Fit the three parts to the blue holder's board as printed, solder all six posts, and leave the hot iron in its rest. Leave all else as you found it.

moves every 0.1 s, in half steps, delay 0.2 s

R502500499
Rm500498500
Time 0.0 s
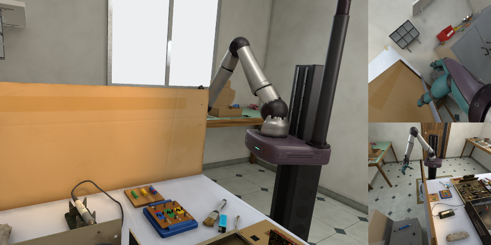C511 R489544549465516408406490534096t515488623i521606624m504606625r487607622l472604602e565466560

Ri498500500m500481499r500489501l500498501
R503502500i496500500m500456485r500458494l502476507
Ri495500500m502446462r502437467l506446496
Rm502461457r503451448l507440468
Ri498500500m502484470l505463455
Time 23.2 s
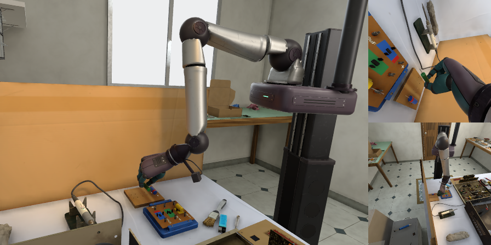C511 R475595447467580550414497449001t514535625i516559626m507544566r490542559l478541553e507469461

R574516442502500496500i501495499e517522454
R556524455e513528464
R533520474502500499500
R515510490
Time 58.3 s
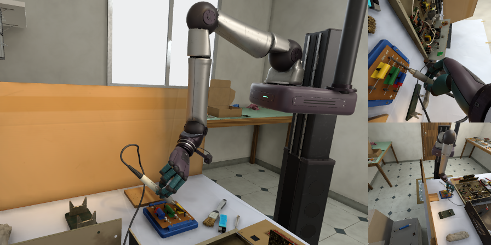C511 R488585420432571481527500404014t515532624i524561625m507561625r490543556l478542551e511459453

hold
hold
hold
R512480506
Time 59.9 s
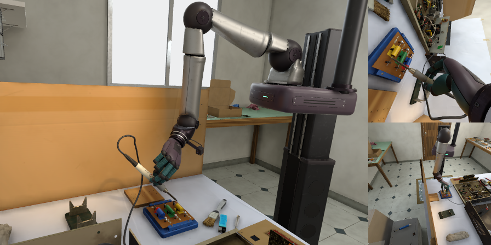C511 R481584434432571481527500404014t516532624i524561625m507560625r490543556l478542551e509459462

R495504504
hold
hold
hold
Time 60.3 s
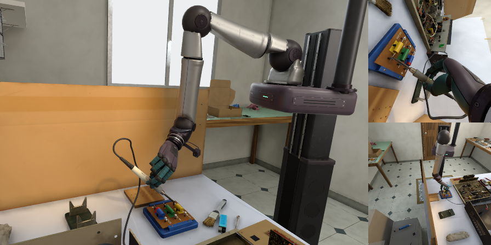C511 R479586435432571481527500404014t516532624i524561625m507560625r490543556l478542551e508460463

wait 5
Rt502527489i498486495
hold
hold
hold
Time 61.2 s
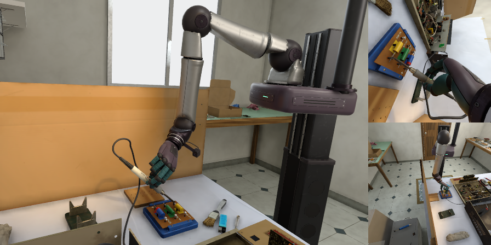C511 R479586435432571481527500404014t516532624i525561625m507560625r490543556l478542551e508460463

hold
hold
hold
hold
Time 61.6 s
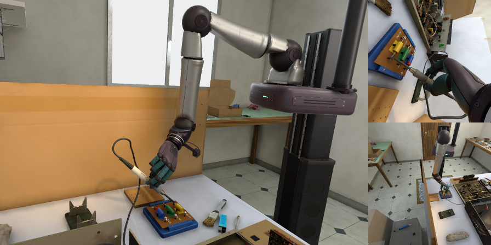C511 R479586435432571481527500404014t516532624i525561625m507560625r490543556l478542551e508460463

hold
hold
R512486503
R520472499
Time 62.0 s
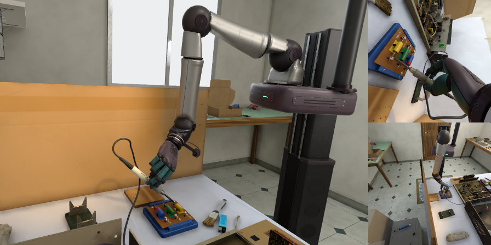C511 R479586435432571481527500404014t516532624i525561625m507560625r490543556l478542551e508460463

R504470486
R482484471
R465504469
R463518479
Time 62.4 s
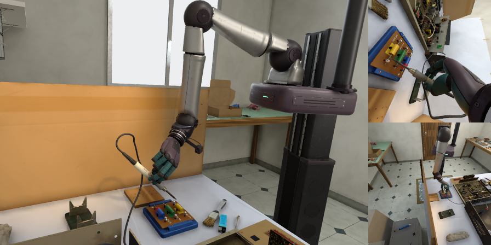C511 R480581432432571481527500404014t516532624i525561625m507560625r490543556l478542551e510456462

R471522492
R478518502
R485512507
R488510507
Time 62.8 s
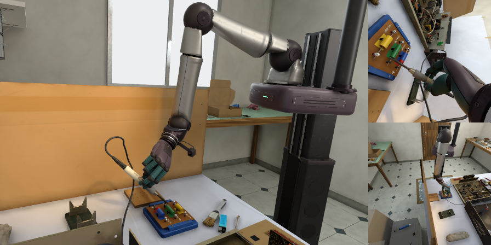C511 R474584429432571481527500404014t516532624i525561625m507561625r490543556l478542551e509458461

R492506506
hold
hold
hold
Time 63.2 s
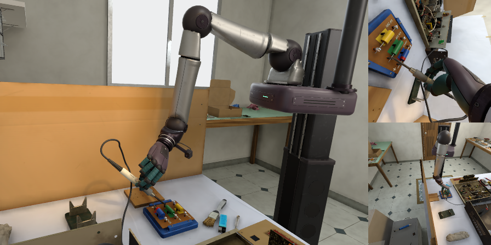C511 R472586430432571481527500404014t516532624i525561625m507560625r490543556l478542551e509460461

hold
hold
hold
hold
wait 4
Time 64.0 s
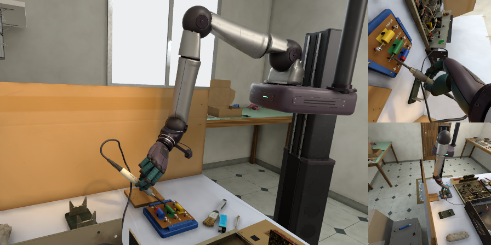C511 R472586430432571481527500404014t516532624i525561625m507560625r490543556l478542551e508460461

hold
hold
hold
hold
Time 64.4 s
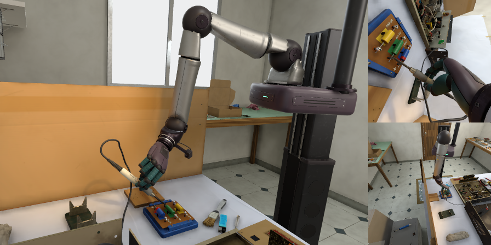C511 R472586430432571481527500404014t516532624i525561625m507560625r490543556l478542551e508460461

hold
hold
hold
hold
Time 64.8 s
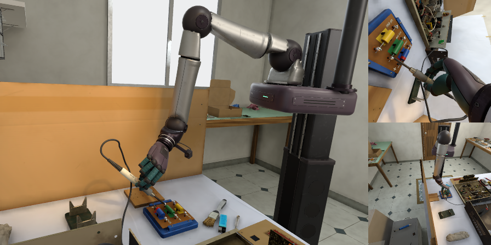C511 R472586430432571481527500404014t516532624i525561625m507560625r490543556l478542551e508460461

hold
R512484503
R518472501
R504470486
R482484471
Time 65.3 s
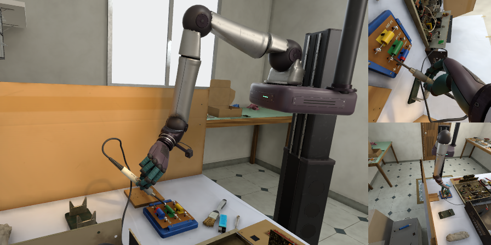C511 R473584430432571481527500404014t516532624i525561625m507560625r490543556l478542551e509460461

R465504469
R464518477
R473522491
R479516499
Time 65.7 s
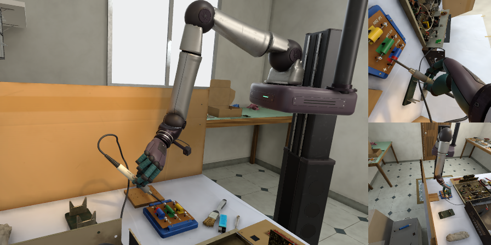C511 R469582426432571481527500404014t516532624i525561625m507561625r490543556l478542551e510457460

R484514505
R486510508
hold
hold
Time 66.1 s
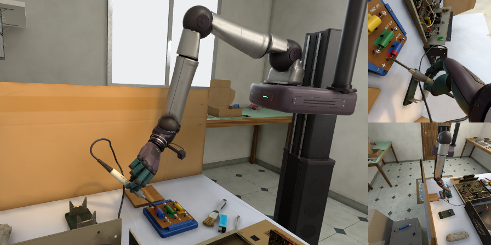C511 R465585425432571481527500404014t516532624i525561625m507561625r490543556l478542551e509461460

hold
hold
hold
hold
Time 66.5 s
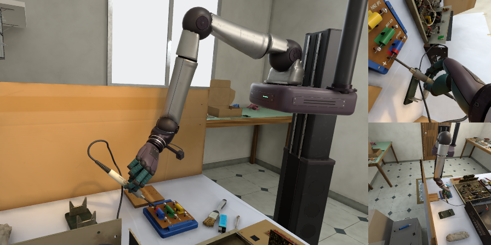C511 R464586426432571481527500404014t516532624i525561625m507560625r490543556l478542551e509462460

hold
hold
hold
hold
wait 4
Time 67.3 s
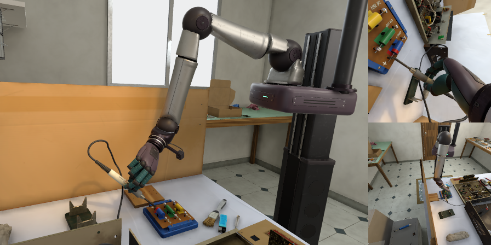C511 R464586426432571481527500404014t516532624i525561625m507560625r490543556l478542551e509462460

hold
hold
hold
hold
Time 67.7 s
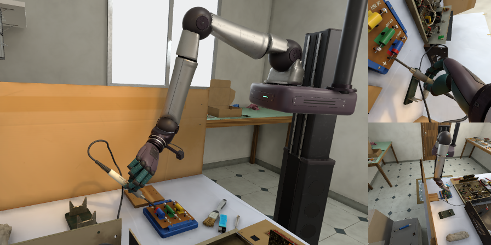C511 R464586426432571481527500404014t516532624i525561625m507560625r490543556l478542551e509462460

hold
hold
hold
R509476505
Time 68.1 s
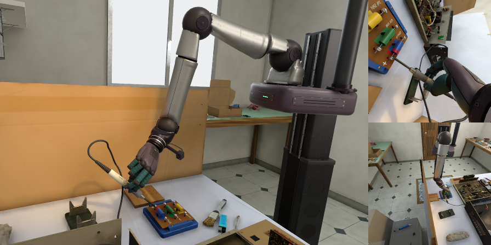C511 R464586426432571481527500404014t516532624i525561625m507560625r490543556l478542551e509462460

R515452506499504498500
R508440501493512491500
R494448492486522483500
R477466487481528477500
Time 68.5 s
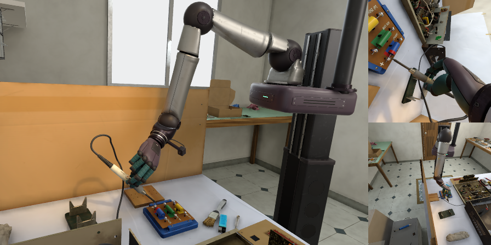C511 R466580426433571481526499403014t516532624i525561625m507560625r490543556l478542551e509458460

R468480485479530473500
R465492485477530475500
R464496483476530476500
R463502486475532479500
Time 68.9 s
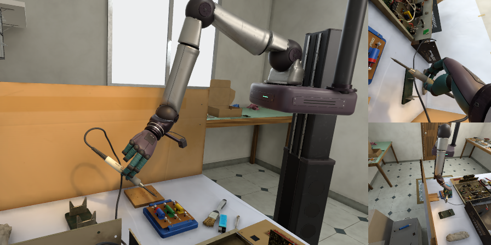C511 R462575424441579483508485401014t516532624i525561625m507560625r490543556l478542551e510452463

R463506486474532480500
R465512485472532481500
R465514485472530484500
R466518486472530484500
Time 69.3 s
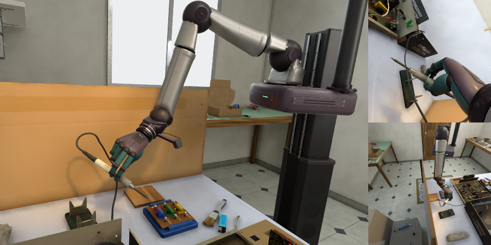C511 R455575421449584482486470406014t516532624i525561625m507560625r490543556l478542551e508455467

R466518486470532485500
R466520486470532488500
R466524486468532489500
R466526486468530492500
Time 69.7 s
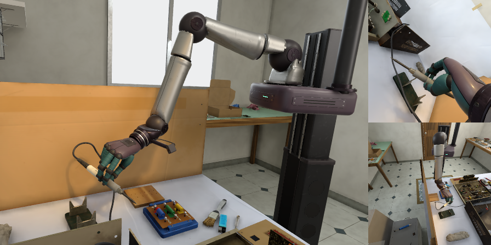C511 R449579418453585476464457417014t516532624i525561625m507560625r490543556l478542551e506463471

R466528486467530493500
R468530485466530496500
R470534485468530498500
R476542489473526498500
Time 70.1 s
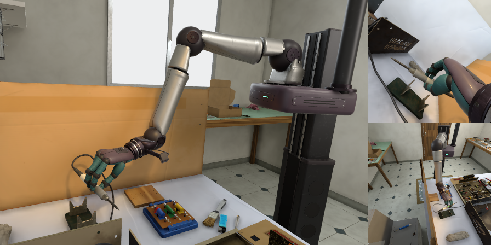C511 R442583414452582468447444436014t516532624i525561625m507560625r490543556l478542551e504474473

R482548494480520501500
R490538497489512499500
hold
hold
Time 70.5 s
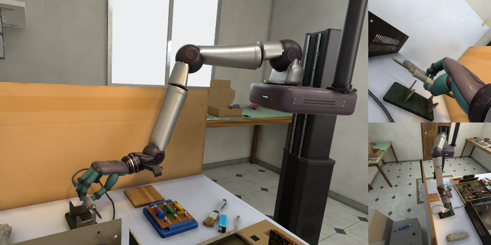C511 R437592412448577463438436455014t516532624i525561625m507560625r490543556l478542551e505491473

hold
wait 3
R501512502
R501524502
R501534502
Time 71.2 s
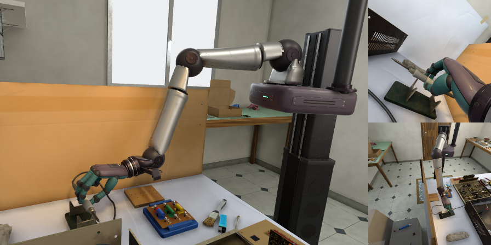C511 R437592412448577463437436456014t516532624i525561625m507560625r490543556l478542551e505491473

R501532502498500501500
R504530502
R501524502
R501520502
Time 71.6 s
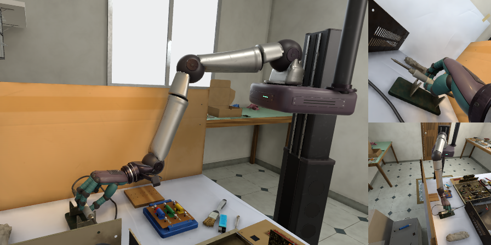C511 R437598412448577462438436456014t516532624i525561625m507561625r490543556l478542551e506497472

R501518502t502520493i498489496m499491496
Rt501507498i499496499m500497499
Rt500499500i500501500m500501500
Rt500497500i500503500m500503500
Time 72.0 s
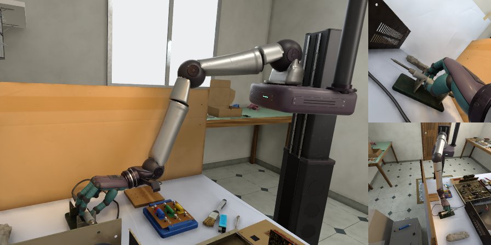C511 R437601412448576462438435456014t515532624i525561625m507561625r490543556l478542551e507501472

Rt500495500i500505500m500504500
Rt500489500i500511500m500511500r500498503l500498504
Rt500492500i499509500m500509500r500498506l500499503
Ri499505500m500505500r500498506l501498505
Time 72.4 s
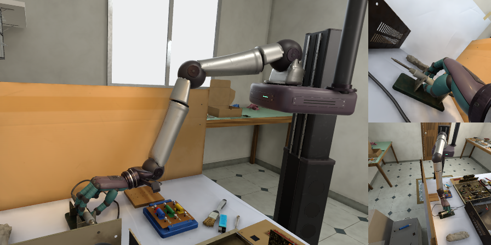C511 R437602412448576462438435456023t515528624i525566626m507565626r490543556l478542551e507502472

Ri499500500r500500502l500500503
Rr500500502l500500503
Rr500500502l500500502
hold
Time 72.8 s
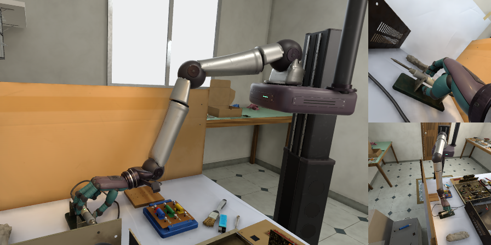C511 R437602412448576462438435456037t515521624i524572626m507572626r490541562l478540557e507502472

Rr500500502l500500501
Rr500500502l500500501
hold
Rl501499501
R502498503l501499501
R508482507
R513460513
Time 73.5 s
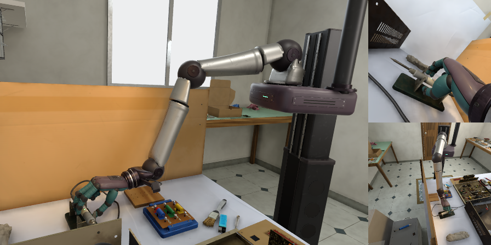C511 R437602412448576462438435456037t515521624i524572626m507572626r490541566l479539559e507501472

R522436518
R529422523499500498500
R539408530
R545404534
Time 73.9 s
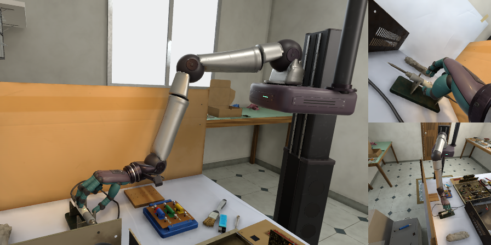C511 R439596413448576462438435456037t515521624i524572626m507572626r490541566l479539560e505494474

R545410534e497400535
R538424529e502418534
R525452519
hold
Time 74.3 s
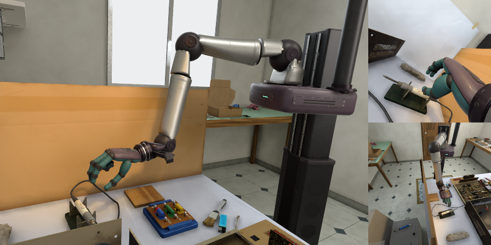C511 R446579419448576462437436457037t515521624i524572626m507572626r490541566l479539560e504476479

hold
hold
hold
hold
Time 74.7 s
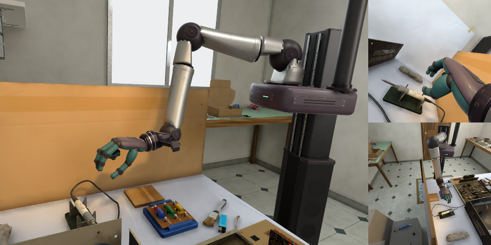C511 R449573421448577462437436456037t515521624i524572626m507572626r490541566l479539560e504469482

hold
hold
hold
hold
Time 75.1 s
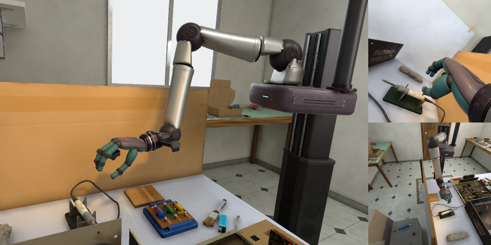C511 R449573421448577462437436456037t515521624i524572626m507572626r490541566l479539560e504469482

hold
hold
hold
hold
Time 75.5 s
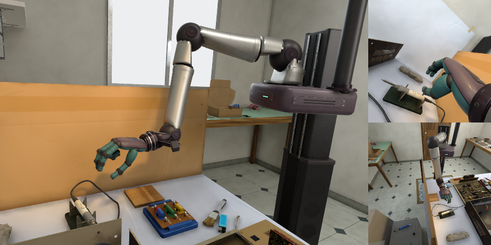C511 R449573421448577462437436456037t515521624i524572626m507572626r490541566l479539560e504469482

done
